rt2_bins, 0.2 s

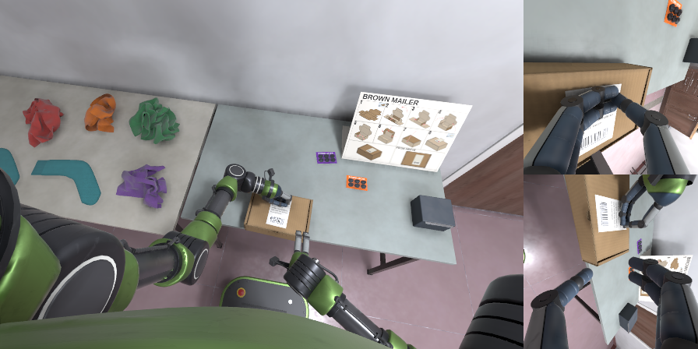R 291 -78 955, 74 -2 -67, 67 -2 74, 50, tips 0 -34 146, 12 33 146, -12 33 147. L 464 -17 868, 2 -58 -82, -7 -82 57, 0, tips 0 8 145, 12 2 143, -12 3 142. Base. Camera 90 11 1785, 46 8 -88, 17 -99 0

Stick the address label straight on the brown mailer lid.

0 128 128 128 128 128 128 153 128 128 128 128 128 128 128 128 128 141 128 128 127 127 127 254 128 128 128 128 127 128 128 128 128 128 128 128
